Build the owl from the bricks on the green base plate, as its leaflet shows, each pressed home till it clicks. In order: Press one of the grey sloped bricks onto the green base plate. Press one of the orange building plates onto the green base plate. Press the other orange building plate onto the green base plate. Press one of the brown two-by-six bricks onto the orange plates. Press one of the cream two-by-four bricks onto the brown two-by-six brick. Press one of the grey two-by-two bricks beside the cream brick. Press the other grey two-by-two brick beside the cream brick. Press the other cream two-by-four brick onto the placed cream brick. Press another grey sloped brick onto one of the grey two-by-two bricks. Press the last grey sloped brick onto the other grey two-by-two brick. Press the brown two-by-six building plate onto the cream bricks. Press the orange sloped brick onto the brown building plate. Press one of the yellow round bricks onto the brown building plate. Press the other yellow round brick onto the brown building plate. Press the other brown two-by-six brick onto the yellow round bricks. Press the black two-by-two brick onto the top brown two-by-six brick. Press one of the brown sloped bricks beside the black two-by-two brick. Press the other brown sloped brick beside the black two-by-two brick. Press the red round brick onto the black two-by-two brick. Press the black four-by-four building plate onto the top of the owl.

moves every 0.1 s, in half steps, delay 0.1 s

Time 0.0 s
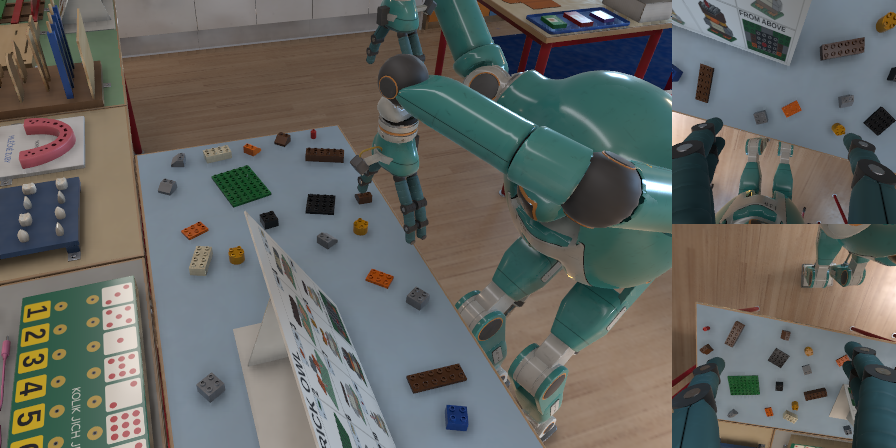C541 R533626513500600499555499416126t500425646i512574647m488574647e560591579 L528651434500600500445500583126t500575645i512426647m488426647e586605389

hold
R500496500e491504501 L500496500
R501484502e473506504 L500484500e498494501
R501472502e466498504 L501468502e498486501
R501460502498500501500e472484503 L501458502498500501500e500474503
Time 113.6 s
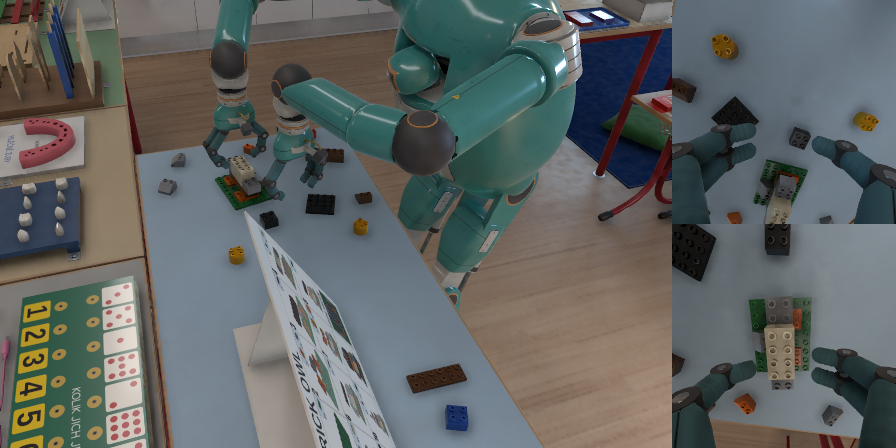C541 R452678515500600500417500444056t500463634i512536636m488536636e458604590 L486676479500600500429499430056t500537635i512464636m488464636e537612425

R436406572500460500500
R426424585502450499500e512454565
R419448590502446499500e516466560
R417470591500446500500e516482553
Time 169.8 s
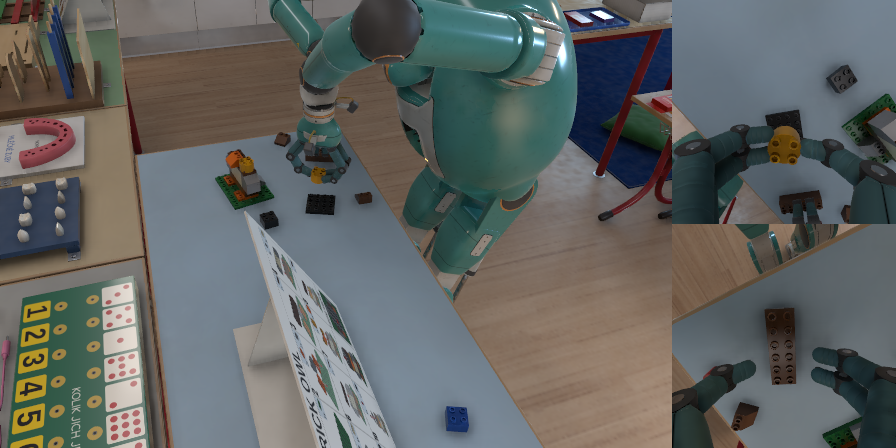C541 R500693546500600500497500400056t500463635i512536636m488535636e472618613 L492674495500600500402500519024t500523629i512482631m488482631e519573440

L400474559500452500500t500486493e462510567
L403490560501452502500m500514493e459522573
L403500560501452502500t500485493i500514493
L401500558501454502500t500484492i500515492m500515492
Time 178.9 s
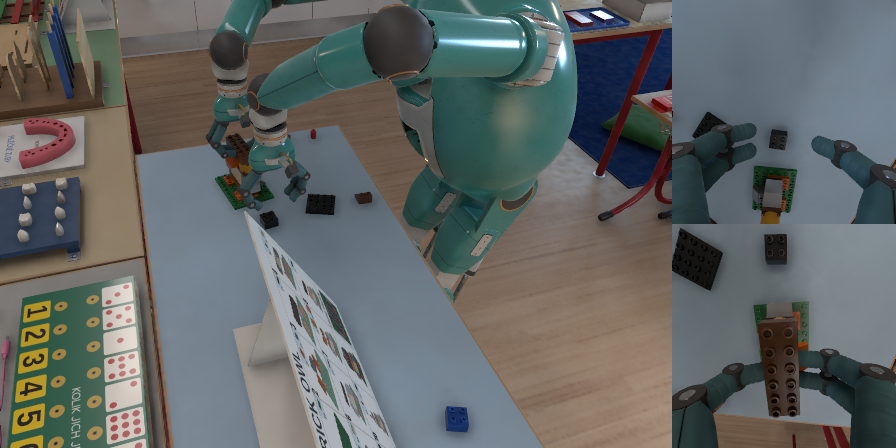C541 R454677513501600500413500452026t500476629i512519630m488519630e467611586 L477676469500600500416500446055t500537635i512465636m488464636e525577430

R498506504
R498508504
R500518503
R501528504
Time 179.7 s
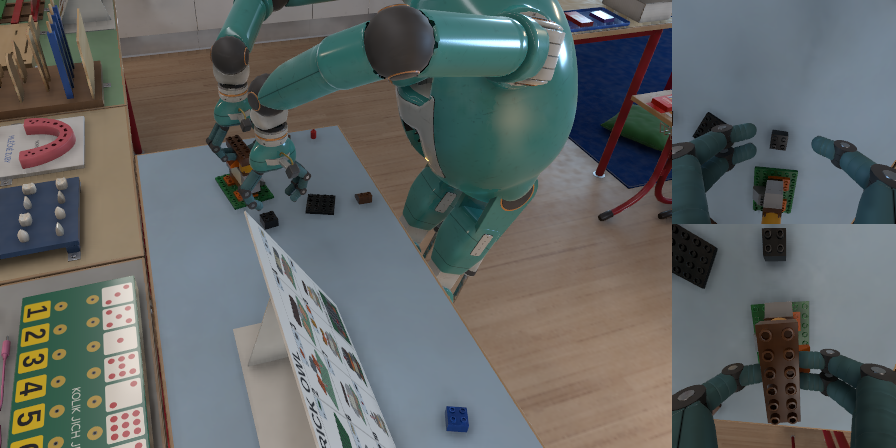C541 R454680513498600498413497451025t500476627i512518628m488519628e468613587 L477677469500600500416501446055t500537635i512465636m488464636e525577430

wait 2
R503530505
hold
R503528505t500512497i500489497m500489497 L496498501
R501516502504500492500t500504499i500496499m500496499 L495490503
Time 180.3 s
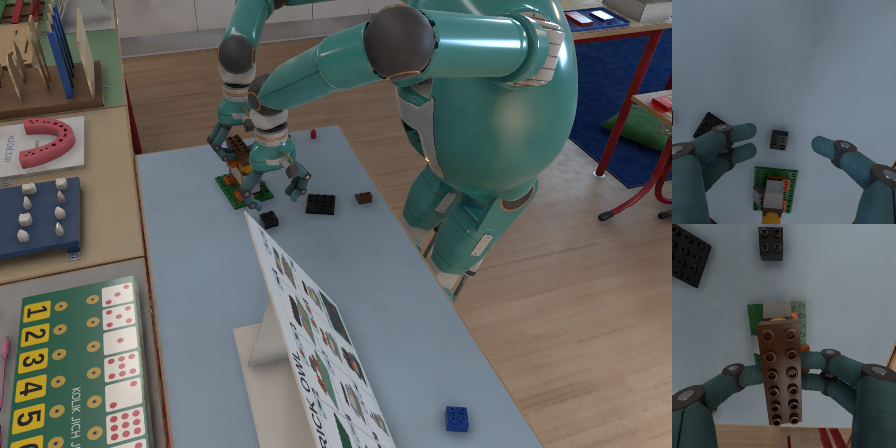C541 R454680513495600496413493451025t500477626i512519628m488519628e467613588 L477677469500600500416500446055t500537635i512465636m488464636e525577430

R500504500508500487500t500499500i500500501m500500501 L495480506
R500502500t500498499i500502500m500502500 L494468512498502501500
R500504500502500496500t500497500i500503500m500503500 L494464519498504501500
R500502500t500497500i500504500m500504500 L492476530500506500500
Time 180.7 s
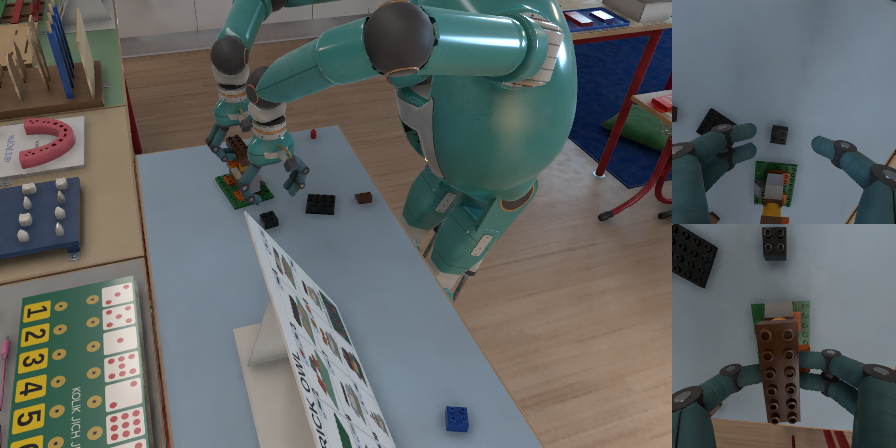C541 R454680513500600500413500451029t500474626i512520628m488520628e467613586 L476671471500600500415500447055t500537635i512465636m488464636e525573431

R500500500t500491506i500516507m500515507 L488496535502508499500
R500490500t500491507 L488518535500508500500
R501478502t500492507i500511506m500511506 L490538534500506500500e470518534
R503462508500504500500e497472510 L491560529500506500500
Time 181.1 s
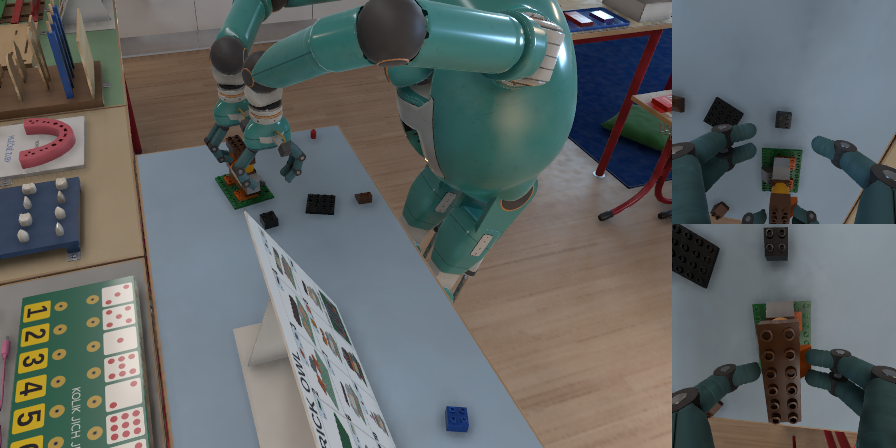C541 R454679513501600500413501451051t500465632i512534635m488533634e467611586 L473672479500600500412500452055t500537635i512465636m488464636e520575437

R507452517500510500500 L493576522
R513456535501518502500 L495576513500502500500
R522470555500528500500 L497566507
R529484578500540500500 L498546504
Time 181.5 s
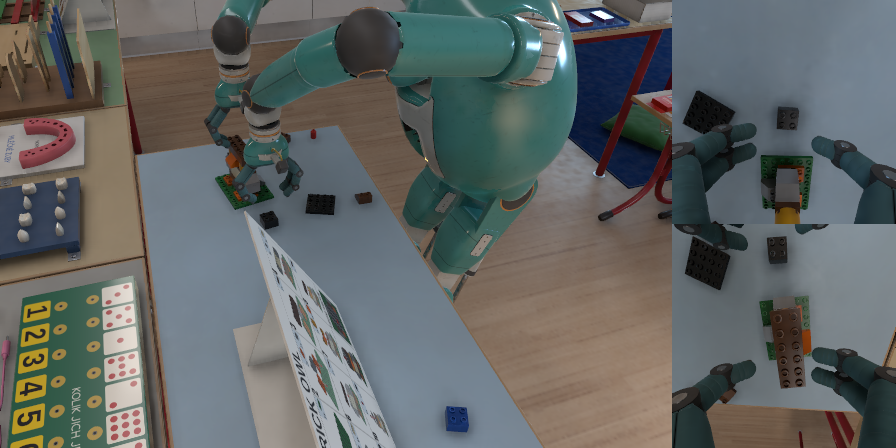C541 R456669518500600499408500461056t500463635i512536636m488535636e467606595 L472687483500600500411500454055t500537635i512465636m488464636e515585442

R535496593502550499500 L500528503
R539504603502554499500 L501512502
R541510606500556500500
R540526604500556500500
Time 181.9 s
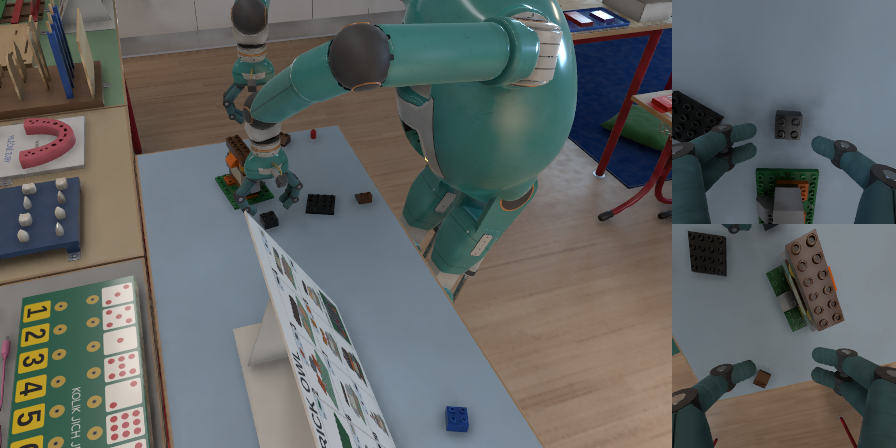C541 R464668539500600499400500498056t500463635i512536636m488536636e471604617 L472692484500600500411500454055t500537635i512465636m488464636e514588443

R538544598502552499500e538498591
R532566583502544499500e535508570 L500502500
R522582563502534499500
R515580541500522500500
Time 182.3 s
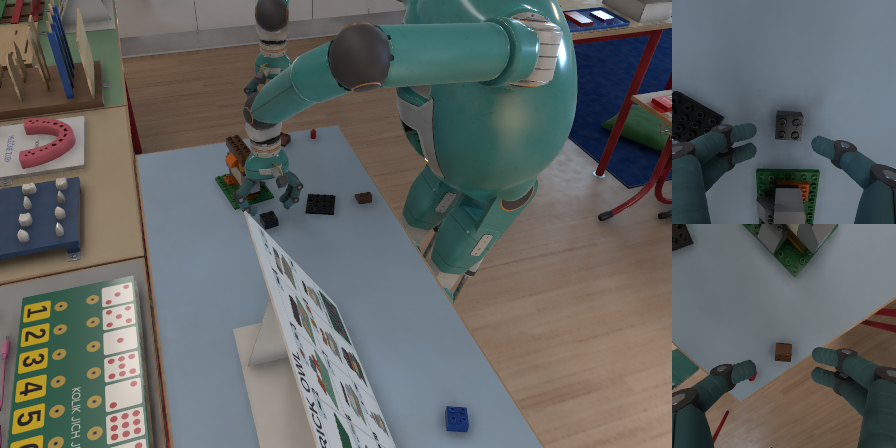C541 R472679559500600500406500534056t500463635i512536636m488536636e479607633 L472692484500600500411500454055t500537635i512465636m488464636e514588443

R509570523500512500500
R504550509500506500500
R501530502
R500514500
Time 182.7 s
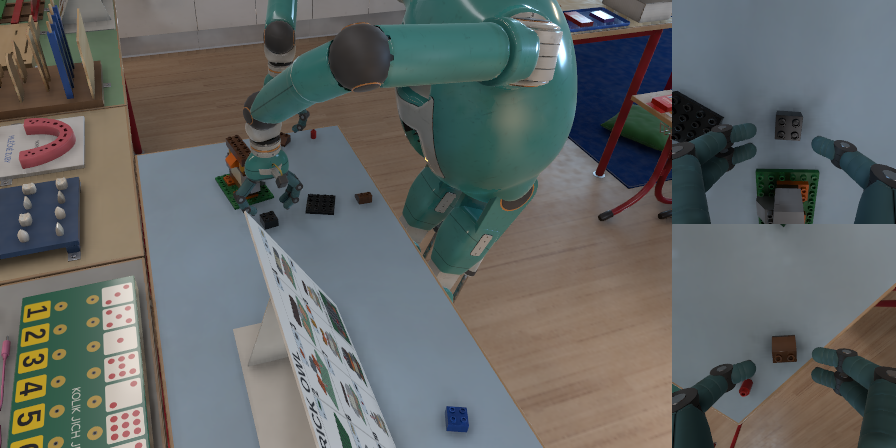C541 R474692564500600500409500542056t500463635i512536636m488536636e481612635 L472692484500600500411500454055t500537635i512465636m488464636e514588443

hold
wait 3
R499500498
hold
hold
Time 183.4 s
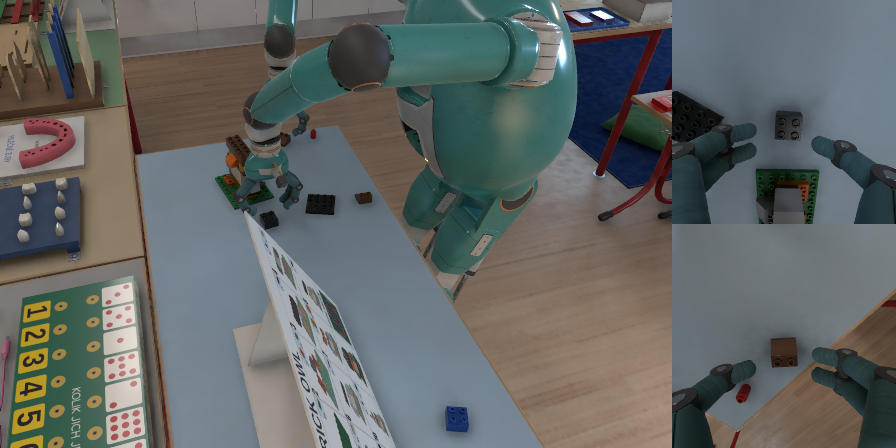C541 R474694564500600500409500542056t500463635i512536636m488536636e481613635 L472692484500600500411500454055t500537635i512465636m488464636e514588443

R500498500
hold
R500500500
Lt500498497i500503494m500504494
L499504496t500495494i500504494
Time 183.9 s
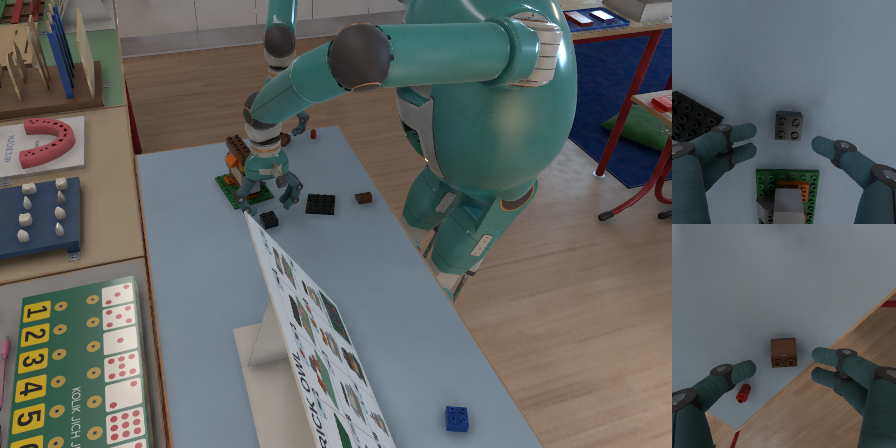C541 R474693564500600500409500542056t500463635i512536636m488536636e481613635 L472692484500600500411500454054t500536635i512465635m488465635e514588443

L499512491i500504496m500504496
L499520488i500504499m500504499
L499526491t500499499i500504500m500505500
L499530496t500499500i500505500m500505500
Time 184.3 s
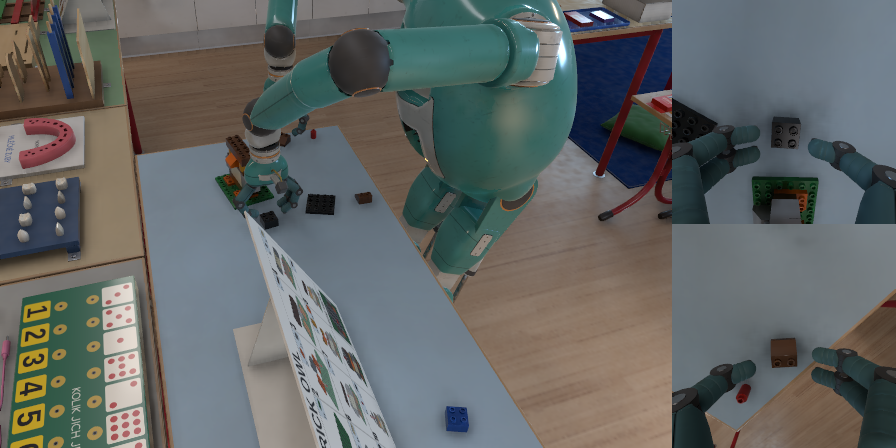C541 R474693564500600500409500542056t500463635i512536636m488536636e481613635 L472696482500600500411500454044t500532629i512471631m488471631e514591442

L500530500t500498501i500505500m500505500
L500522500t500497501i500505500m500505500
L500512500t500493500i500505500m500505500
L500504500i500505500m500505500
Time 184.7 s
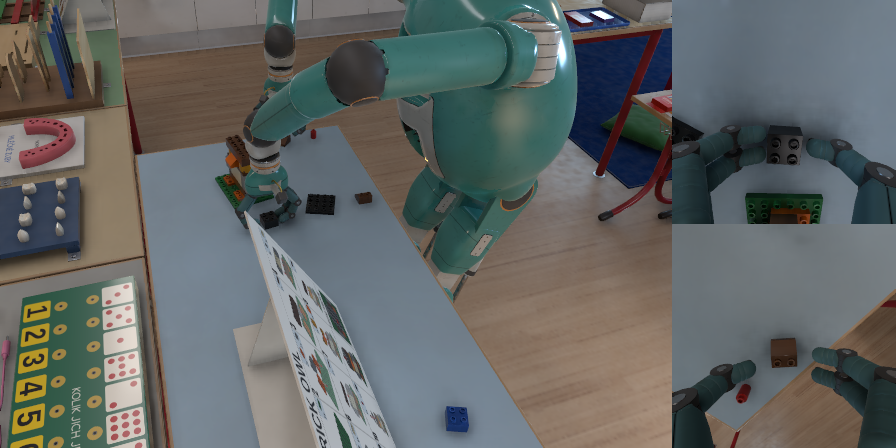C541 R474693564500600500409500542056t500463635i512536636m488536636e481613635 L472701481500600500411500454035t500529630i512476631m488476631e513594443

Li500505500m500505500
Lt500497500i500505500m500505500
Lt500499499i500502499m500502499
Lt500493496i500507496m500507496
Lt500486492i500512493m500511493
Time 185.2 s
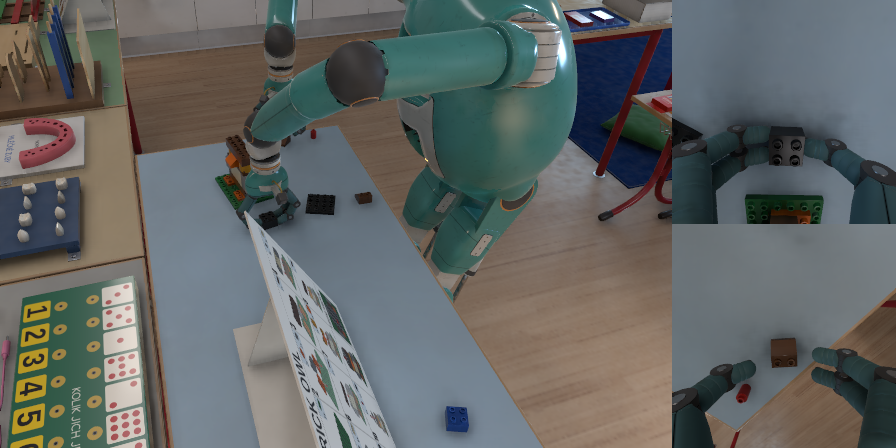C541 R474693564500600500409500542056t500463635i512536636m488536636e481613635 L472701482500600500411500454028t500525629i512480631m488480631e513594443

L500490500t500484491i500513493m500513493
L498478501t500483492i500514494m500514494
L496456505
L492438513
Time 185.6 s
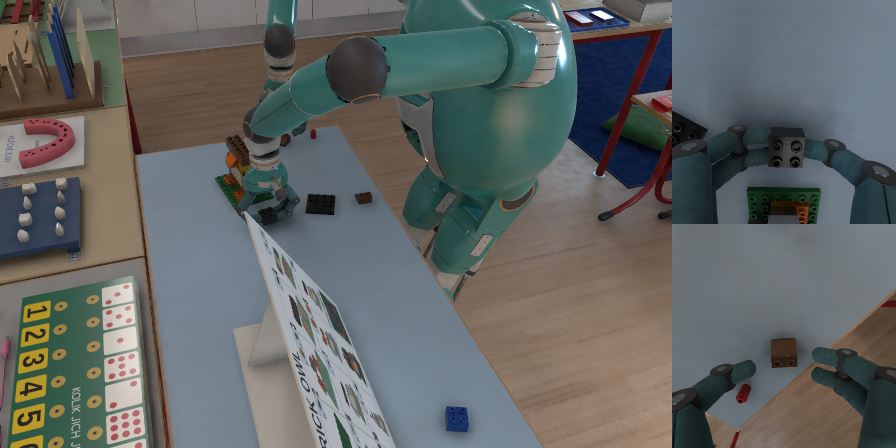C541 R474693564500600500409500542056t500463635i512536636m488536636e481613635 L471698482500600499411500454026t500524629i512481630m488481630e513592443

L484414529
L477400543
L467398560500498500500
L461406572
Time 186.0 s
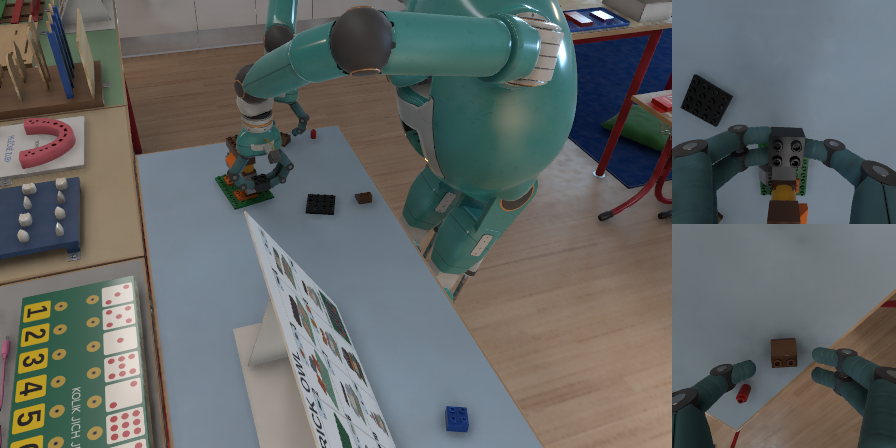C541 R474693564500600500409500542056t500463635i512536636m488536636e481613635 L466675491500600500411499454026t500524629i512481630m488481630e514580447

L458424579500498500500e482472567
L459444576500498500500
L465468564500498500500
L472490550
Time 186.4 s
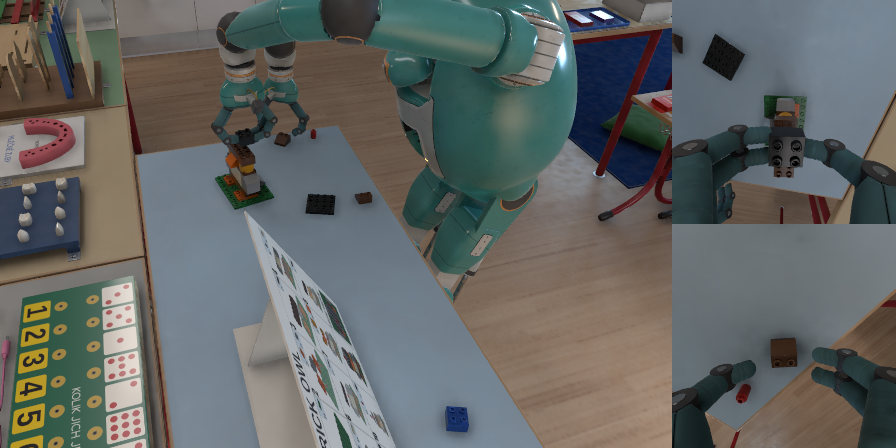C541 R474693564500600500409500542056t500463635i512536636m488536636e481613635 L457662507500600500412499452026t500524629i512481630m488481630e510577461

L482514533500498500500
L488532518
L494534509
L497526502501500502500
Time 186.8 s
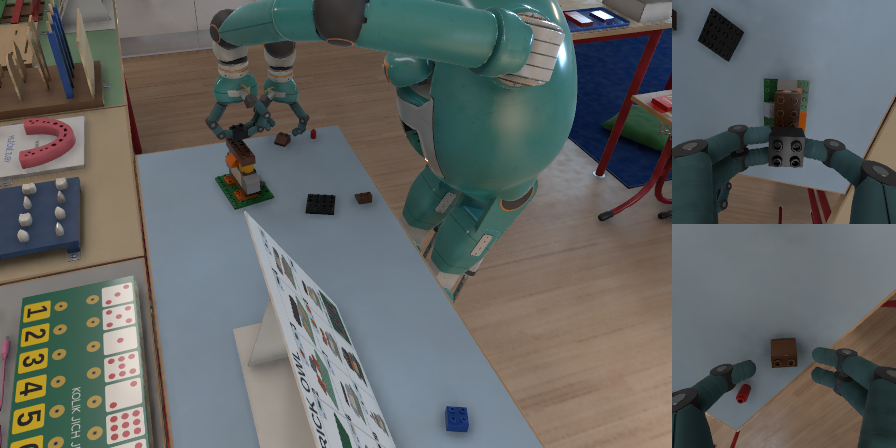C541 R474693564500600500409500542056t500463635i512536636m488536636e481613635 L454667513500600499412500452026t500524629i512481630m488481630e507582467

L502514499
L502506499
hold
hold
L500504497498500501500
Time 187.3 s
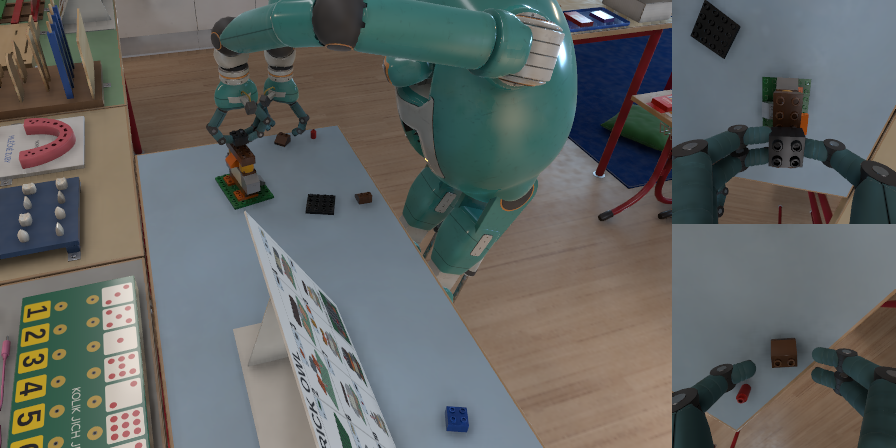C541 R474693564500600500409500542056t500463635i512536636m488536636e481613635 L455669512499600500412499452026t500524629i512481630m488481630e507583467

L502508496
L502506496
L500504497
hold
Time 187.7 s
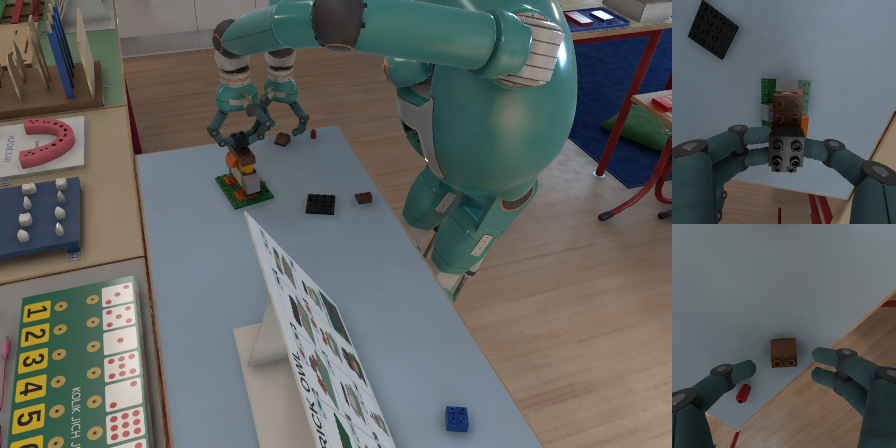C541 R474693564500600500409500542056t500463635i512536636m488536636e481613635 L455670512499600499412499452026t500524629i512481630m488481630e507583466

hold
hold
L500502503
L500504503
L498506501
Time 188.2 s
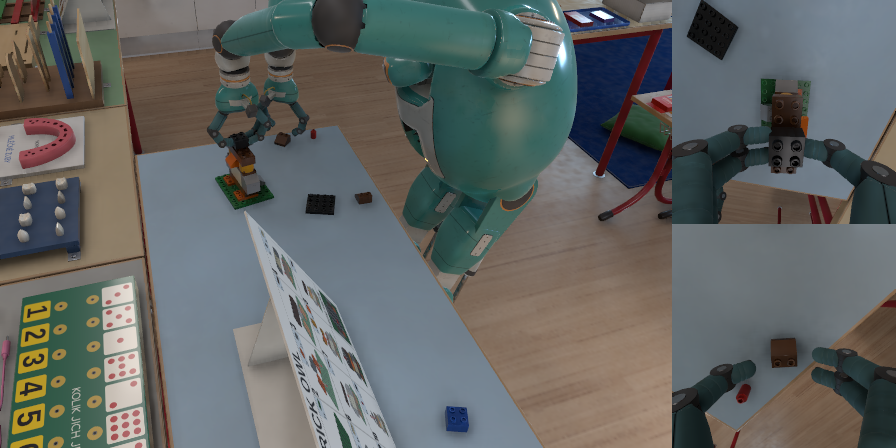C541 R474693564500600500409500542056t500463635i512536636m488536636e481613635 L455671512499600499412499452026t500524629i512481630m488481630e507584467

L498504501
L500504503
L500506503
L500512503
